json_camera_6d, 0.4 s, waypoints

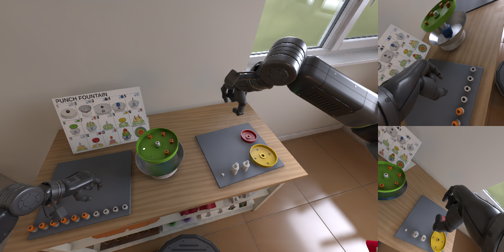R 139 -62 515, -1 69 72, -34 -68 65, 25, tips 16 19 106, 16 75 108, 6 44 75, -10 41 66, -21 39 59. L -363 256 584, 0 69 72, -46 64 -61, 15, tips 15 -26 125, 15 -68 125, 7 -44 74, -10 -40 66, -22 -39 59. Base. Head 0 46. Camera 1460, 0 -69 -72
{"right": {"position": [0.139, -0.062, 0.515], "rotation": [-0.939, 0.244, -0.242, -0.344, -0.680, 0.648], "gripper": 0.025, "thumb": [0.016, 0.019, 0.106], "index": [0.016, 0.075, 0.108], "middle": [0.006, 0.044, 0.075], "ring": [-0.010, 0.041, 0.066], "little": [-0.021, 0.039, 0.059]}, "left": {"position": [-0.363, 0.256, 0.584], "rotation": [0.886, 0.332, -0.323, -0.463, 0.641, -0.612], "gripper": 0.015, "thumb": [0.015, -0.026, 0.125], "index": [0.015, -0.068, 0.125], "middle": [0.007, -0.044, 0.074], "ring": [-0.010, -0.040, 0.066], "little": [-0.022, -0.039, 0.059]}, "base": [0.000, 0.000, 0.000], "head": [0.001, 0.800]}

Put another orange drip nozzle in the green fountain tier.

{"right": {"position": [0.139, -0.061, 0.515], "rotation": [-0.939, 0.245, -0.242, -0.344, -0.680, 0.648], "gripper": 0.025, "thumb": [0.017, 0.019, 0.106], "index": [0.016, 0.075, 0.108], "middle": [0.006, 0.043, 0.075], "ring": [-0.010, 0.041, 0.066], "little": [-0.021, 0.039, 0.059]}, "left": {"position": [-0.410, 0.327, 0.571], "rotation": [0.861, 0.364, -0.354, -0.508, 0.621, -0.596], "gripper": 0.014, "thumb": [0.015, -0.026, 0.124], "index": [0.015, -0.067, 0.125], "middle": [0.007, -0.043, 0.073], "ring": [-0.010, -0.040, 0.066], "little": [-0.021, -0.038, 0.059]}, "base": [0.000, 0.000, 0.000], "head": [0.001, 0.800]}
